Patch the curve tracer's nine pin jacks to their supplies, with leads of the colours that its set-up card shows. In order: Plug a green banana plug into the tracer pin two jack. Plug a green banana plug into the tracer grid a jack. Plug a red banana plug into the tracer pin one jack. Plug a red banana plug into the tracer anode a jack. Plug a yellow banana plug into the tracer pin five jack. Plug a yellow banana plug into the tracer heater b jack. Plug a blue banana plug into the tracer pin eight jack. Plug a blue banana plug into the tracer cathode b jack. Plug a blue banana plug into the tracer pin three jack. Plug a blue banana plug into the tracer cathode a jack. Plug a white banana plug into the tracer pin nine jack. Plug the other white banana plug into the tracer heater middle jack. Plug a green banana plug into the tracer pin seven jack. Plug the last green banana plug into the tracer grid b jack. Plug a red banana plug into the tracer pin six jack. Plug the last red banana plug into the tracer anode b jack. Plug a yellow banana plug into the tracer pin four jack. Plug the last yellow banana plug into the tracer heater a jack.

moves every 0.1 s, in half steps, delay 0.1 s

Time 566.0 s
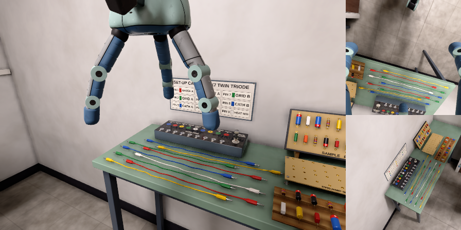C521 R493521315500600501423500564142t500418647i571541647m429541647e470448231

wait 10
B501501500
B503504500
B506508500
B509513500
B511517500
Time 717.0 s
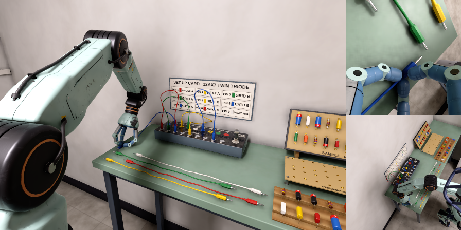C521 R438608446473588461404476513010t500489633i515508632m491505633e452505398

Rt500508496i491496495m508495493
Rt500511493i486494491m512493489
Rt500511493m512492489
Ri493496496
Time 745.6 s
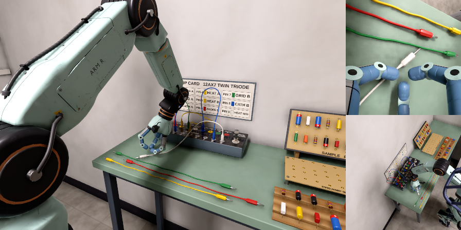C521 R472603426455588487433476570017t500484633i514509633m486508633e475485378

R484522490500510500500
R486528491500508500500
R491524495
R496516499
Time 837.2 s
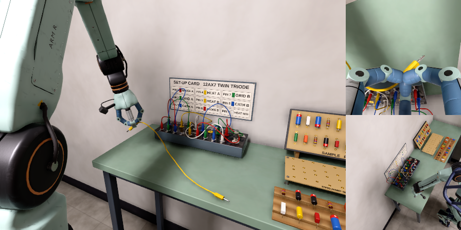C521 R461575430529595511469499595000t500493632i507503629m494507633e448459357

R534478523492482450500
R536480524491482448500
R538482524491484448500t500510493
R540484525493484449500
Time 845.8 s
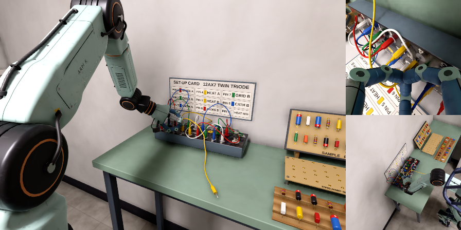C521 R506586453580558517458534584000t500493633i507503630m495507634e454485386

R498498499484494545500t500515488i486493488m519485480
R499498502484494545500t500516487i484492486m521484477
R500500500485492541500t500513490i488494490m517486482
R500506500492494527500t500510493i492496493m513488487
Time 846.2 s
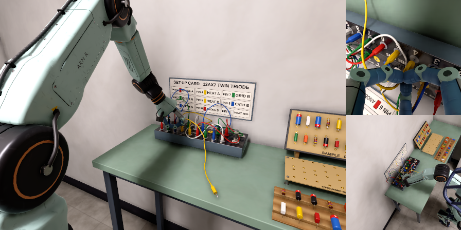C521 R506586453553584512441526577000t500493632i507503630m495508634e461479379

R500512500t500511492i490495492m515486485
R500518500t500513490i488493489m517485482
R501522498t500515489i486493488m519484480
R499526497t500516488i484492486m521484478
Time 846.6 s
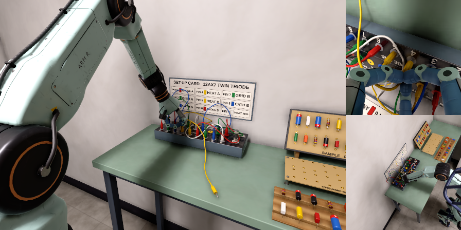C521 R506587453549586512439524576000t500493632i507503630m494507634e462479379

R499528497t500517487i484491485m522483476
hold
hold
R498508499m522484476
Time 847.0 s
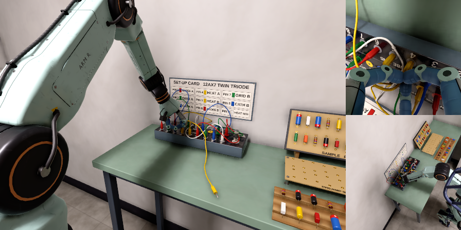C521 R506589453549586512439524576000t500493632i507503630m494507634e462480379

R498500499t500511491i489494490m516487483
R498494499t500500497i499500498m503495493
R494486498t500492500i506504502m493501498
R487468495t500491501i507505503m491502499
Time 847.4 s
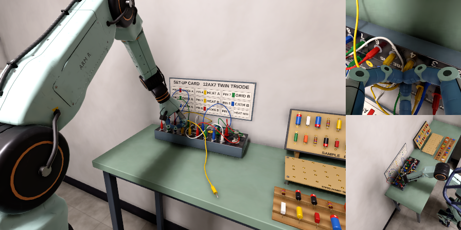C521 R506588453548587511439524576003t500490632i508504630m493506632e462479379

R481450489498500499500t500491501m491502500
R482442462496500501500t500497500m496501500
R489440430491500501500i501501500m499500500
R508464407486498503500t500501500
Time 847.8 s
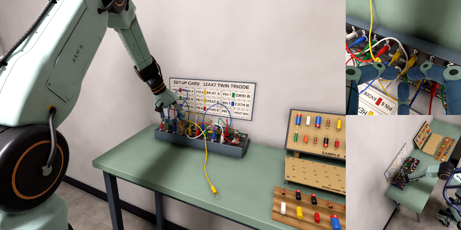C521 R502577447548587510439526575017t500483632i514508633m486508632e460473373

R524494392480498508500
R533512391476498508500
R535516391471498509500
R535520391471496509500
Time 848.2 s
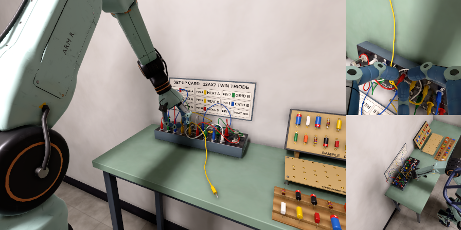C521 R509576421543590495436535568017t500484633i514508632m486508632e462464360

R534526393472496507500
R532534393474498508500
R531538396476498508500
R534540395478498507500
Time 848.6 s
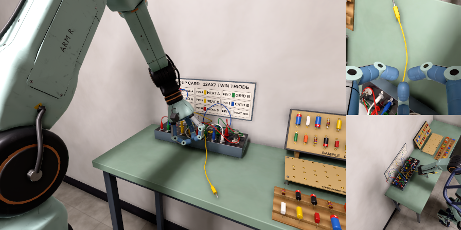C521 R515582400539590481432542560017t500484633i514508632m486508632e465463357

R532540399482498504500
R529542408489498502500
R523542425496500501500
R513538452
